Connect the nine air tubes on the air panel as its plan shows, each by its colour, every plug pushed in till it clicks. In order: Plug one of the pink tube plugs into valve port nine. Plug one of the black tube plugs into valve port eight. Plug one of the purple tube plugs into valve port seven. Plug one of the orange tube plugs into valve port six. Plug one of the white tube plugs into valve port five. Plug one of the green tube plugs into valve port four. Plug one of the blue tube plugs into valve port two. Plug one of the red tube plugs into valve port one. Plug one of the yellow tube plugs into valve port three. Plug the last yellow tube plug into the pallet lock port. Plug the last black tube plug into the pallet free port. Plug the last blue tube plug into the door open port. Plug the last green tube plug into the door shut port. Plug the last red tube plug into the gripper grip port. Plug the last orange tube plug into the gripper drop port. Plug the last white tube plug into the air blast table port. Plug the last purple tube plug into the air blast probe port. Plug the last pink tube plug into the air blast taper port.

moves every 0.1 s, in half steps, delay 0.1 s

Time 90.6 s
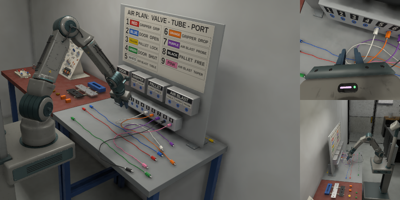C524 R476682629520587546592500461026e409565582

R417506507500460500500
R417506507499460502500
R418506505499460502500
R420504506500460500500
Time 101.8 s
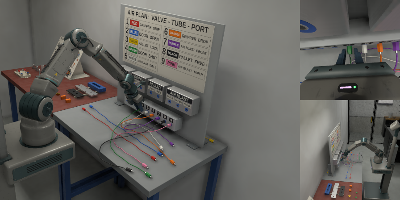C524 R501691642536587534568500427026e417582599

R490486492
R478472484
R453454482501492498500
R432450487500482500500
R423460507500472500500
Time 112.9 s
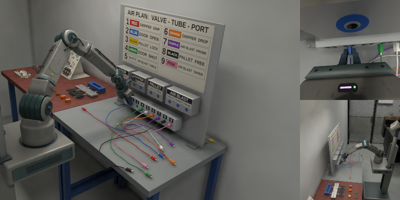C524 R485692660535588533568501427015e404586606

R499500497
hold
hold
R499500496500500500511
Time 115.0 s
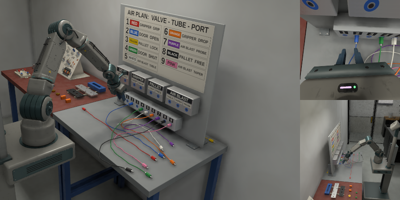C524 R471682656530586541581500441026e401571593

R440502513499458502500
R440504515500458500500
R440504515500458500500
R440504515500460500500e506496494
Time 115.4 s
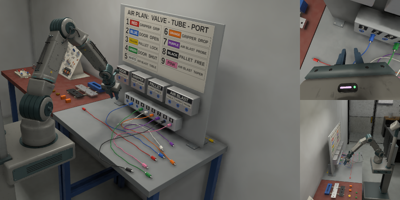C524 R459682658517587547594500466026e405568587

R440506515500460500500e503498499
R438506514500460500500e503500499
R440506513499458502500e504502499
R441506511499458502500e505504504
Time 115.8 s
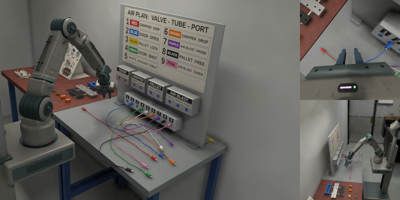C524 R447683662503587550600500494026e406567586

R440510513500460500500e504506508
R440512513502460501500e503508510
R441514511502460501500
R443514512500458500500
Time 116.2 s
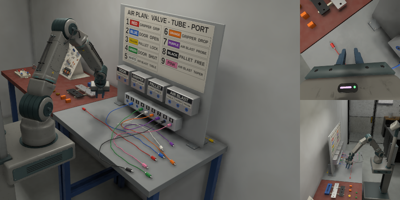C524 R435685664489586549597500522026e406568587

R443518512500458500500
R444522510500460500500
R448528509500462500500
R448532509499464502500
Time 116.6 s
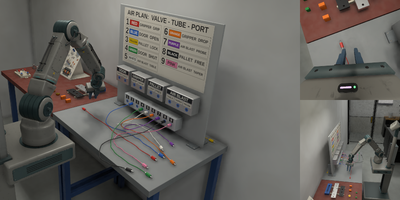C524 R423688667475586544587500549026e407571591

R450542510499472502500
R456546510500482500500
R468542506500490500500
R480530504
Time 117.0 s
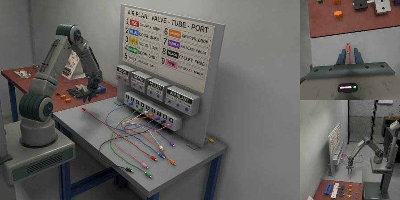C524 R413696669467586538576500566026e408577596

R491516501
hold
hold
hold
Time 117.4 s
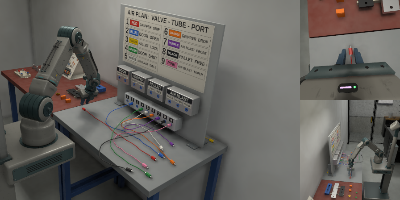C524 R410700669466586537574501567026e409579599

hold
R502510501
R502524501501502498500e502512511
R502536501e505520517
R500540500
R503534499
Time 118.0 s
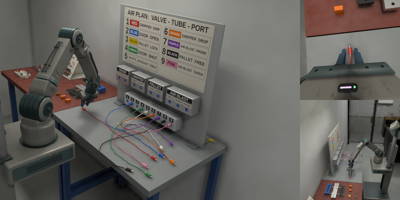C524 R411704670467586538575500566026e409581601

R503526499
R500514500
R500510500
R500506500
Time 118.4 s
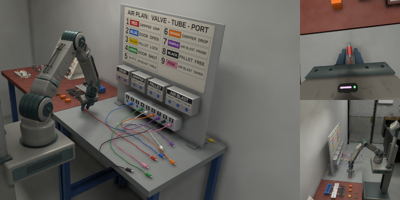C524 R411710669467586538575500566026e412585603

R500506500
hold
hold
hold
R500504500500502500474
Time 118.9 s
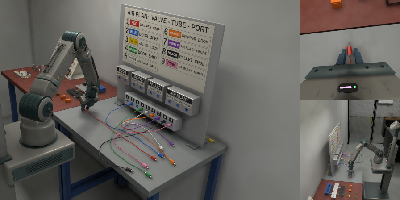C524 R411711670467586538575500566026e412585603

hold
hold
hold
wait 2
R499486496
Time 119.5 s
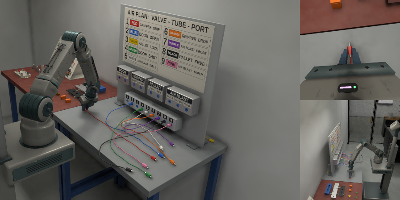C524 R411711670467586538576500566015e412585603

R499468491
R501440485500506500500
R508424477500514500500
R514426477500524500500
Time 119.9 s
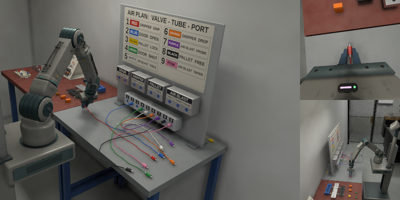C524 R411703667468586539577500563015e411581599

R520438479500532500500e472450454
R526452481500538500500
R533460480500540500500
R540468478500540500500
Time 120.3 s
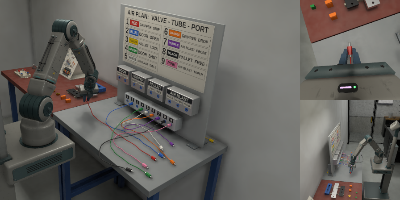C524 R416691663478586545590499544015e406570590

R546474478500538500500
R550482479498538499500
R552488478498538499500
R554494479500538500500
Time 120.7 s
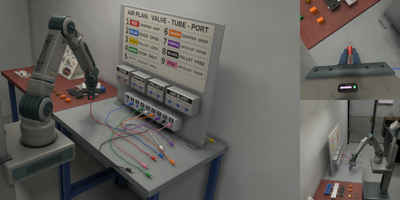C524 R425686659491587549598500518015e404565583

R556500479500540500500
R556504479500540500500
R555506481500538500500
R557506484500538500500
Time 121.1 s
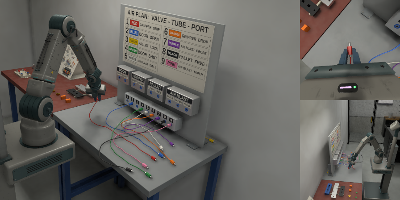C524 R436686654505587550600500491015e405563581

R560506487500540500500
R558506491501540498500
R558506493501538498500e502508513
R558506499500538500500e507512515
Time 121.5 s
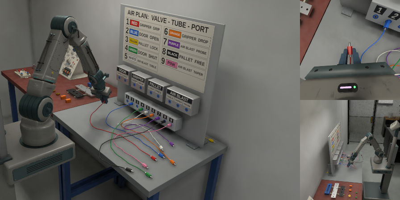C524 R448687652518586547593500464015e407564581

R557508505500538500500
R550510513500536500500e480524540
R543508517500532500500e441532560
R538508526500530500500
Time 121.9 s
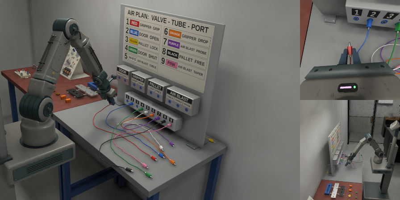C524 R459689653529587541581501442015e408567586

R544508532500532500500
R547508535501526498500
R544506539501518498500
R538504532
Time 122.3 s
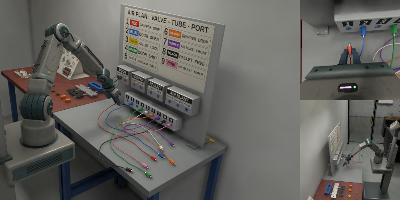C524 R467691659536586535569500428015e394578601

R529502525
R518500515500500500500
hold
hold
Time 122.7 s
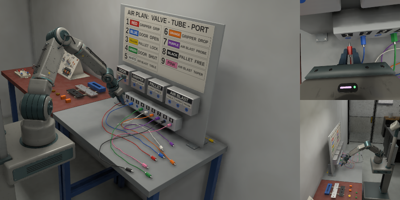C524 R472691664537586534567500426015e393584606

hold
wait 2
R501500503
R504500506
R506502508499500502500
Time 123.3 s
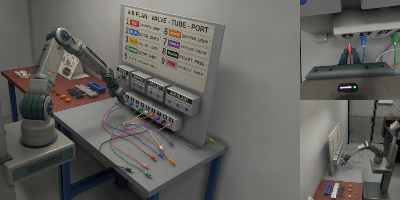C524 R472691664537586534568500426015e393584606

R507502509
R508500507
R508498507
R508498507
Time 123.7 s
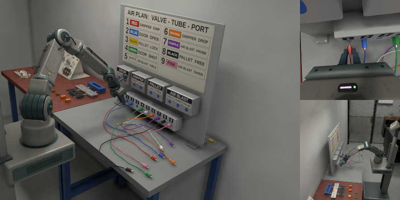C524 R474692666536587534567500426015e393586608

R510500508
R508500507
R510500508
R512500508
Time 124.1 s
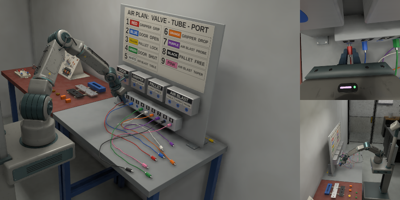C524 R475692667536587534568500426015e394588609

R513500511
R511500510
R513500511
R516500514
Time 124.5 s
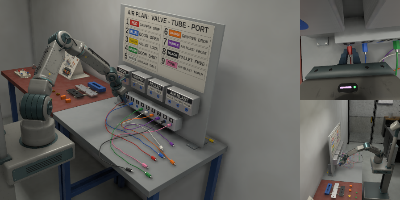C524 R476692668536587533568500426015e394589610

R518500515
R516500514
hold
hold
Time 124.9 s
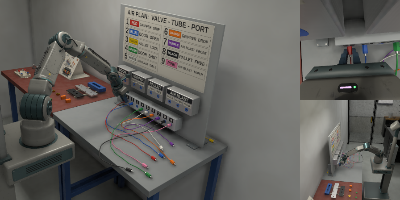C524 R477692669535588533568500427015e395590610

R507500505
R501500498e493492495
R499500497
hold
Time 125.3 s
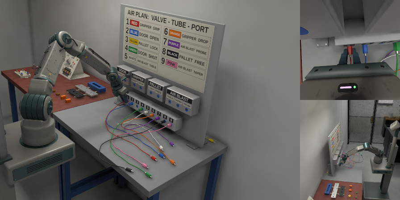C524 R477692669536587534568501427015e395589610

hold
R501500496501502498511
hold
hold
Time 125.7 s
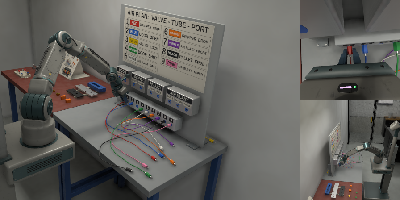C524 R477692668537587534567500426026e394589610

hold
R497500501
hold
hold
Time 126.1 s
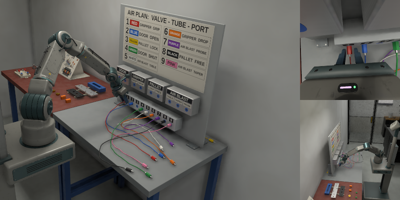C524 R477692668537587534567500426026e394589610

hold
R494486494500500500504
R484470486
R464452477500496500500
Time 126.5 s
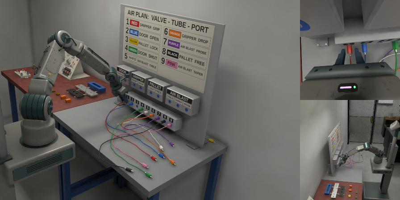C524 R476690668537587534567500426030e393589610

R444442472499492502500
R425440472499486502500
R409446475500480500500
R398456482498472499500e457442434
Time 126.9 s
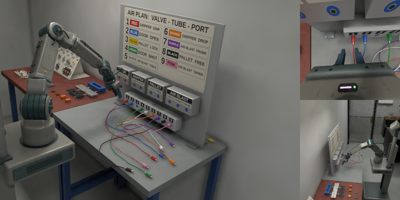C524 R464679663534587536572500431030e386578601

R392464488497468501500e462450438
R388472493497468501500
R387476495499468502500
R388476493499466502500
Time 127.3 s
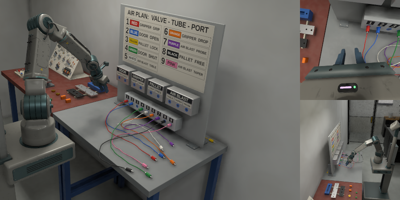C524 R442672661526587542585500448030e379567588

R388474493497466501500
R386474492498466499500
R386476494498466499500
R386476492499466502500e480480448
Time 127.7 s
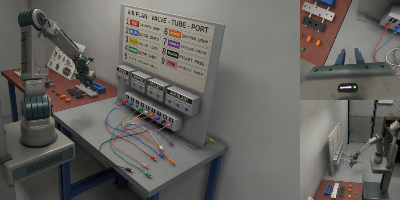C524 R419666660516587546595499469030e374559575

R388476493499468502500
R386474492499468502500
R386474492497466501500
R389474491497466501500
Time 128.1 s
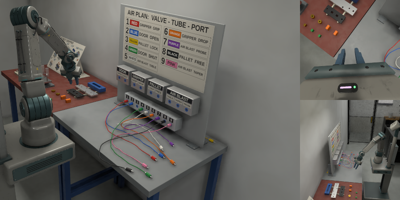C524 R396661658504588548600500492030e370556565

R388476493500466500500
R386476492500468500500
R387474490499468502500
R387474490499466502500e486496478
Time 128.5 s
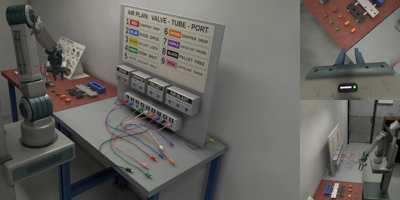C524 R373656657493588547599499515030e369553558

R389474491499468502500e485498482
R393474492500474500500
R399476492498480499500
R413480493500488500500
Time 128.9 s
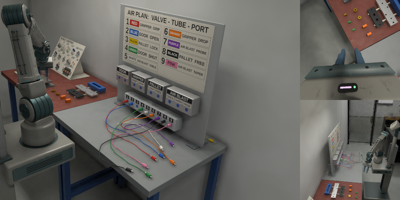C524 R351651655484588545594500535030e366553554

R430484495499494502500
R451488496
R469490498
R484496499
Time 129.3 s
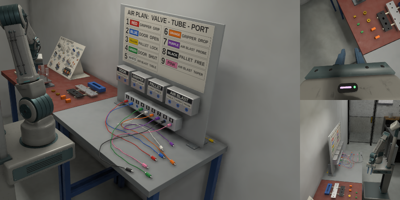C524 R337648654482588543592500538030e362554552

hold
hold
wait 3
B500500497
B500500491
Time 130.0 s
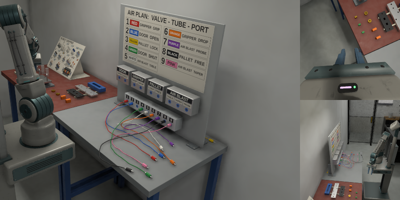C524 R336648654481588543592501538030e361554552

B500500482
B500500474
B500500467
R503500499 B500500461
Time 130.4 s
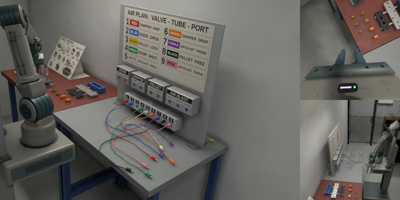C524 R341648656483588544594501535030e363554553

B500500455
B500500448
R502500501 B500500442
B500500437
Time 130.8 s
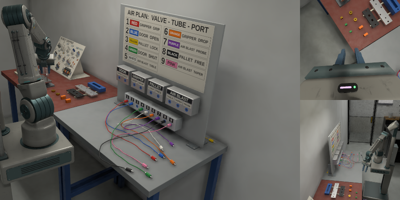C524 R358648659489588546597501523030e367554554

B500500432
B500500427
B500500422
B500500419
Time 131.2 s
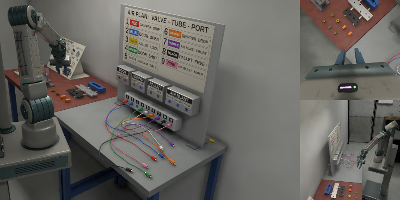C524 R384648660497588547600501505030e373554555

R503498499 B500500415
B500500412
B500500410
R500500500 B501500409
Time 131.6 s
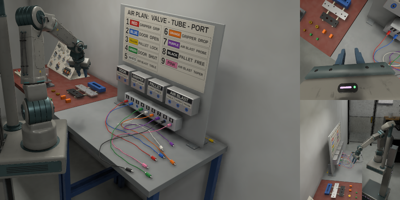C524 R416648654508588546598501482030e381554555

B500500408
B500500407
B500500407
B500500408
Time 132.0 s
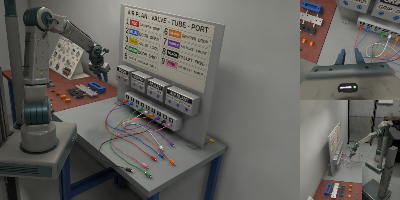C524 R449648640519588543590501457030e390554553

B500500409
B500500411
B500500414
B500500418
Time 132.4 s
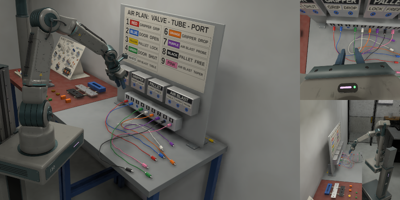C524 R476648618530588537577501436030e398554549

B500500421
B500500426
B500500430
B500500436
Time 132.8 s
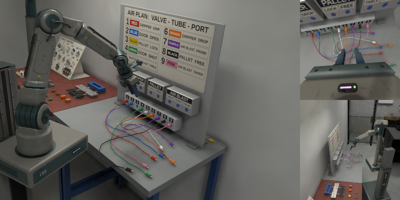C524 R495648594537588529561501421030e403554544

B500500441
B500500448
R499500502 B500500454
B500500461
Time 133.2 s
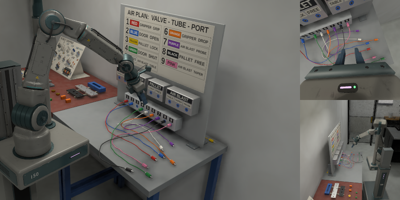C524 R506648573541588522547501412030e407554539

B500500467
B500500475
B500500482
R497500503 B500500489
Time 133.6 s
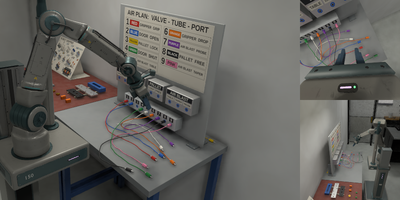C524 R511648560543588518538501407030e408554536

B501500496
B506500500
B514500501
R503500497 B524500500
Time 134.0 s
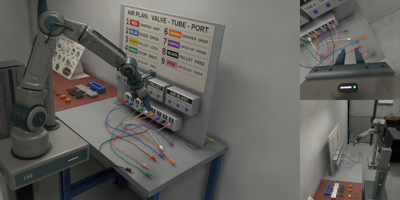C524 R511648558544588517536501407030e409554535

B534500500
B543500500
B550500500
B557500499
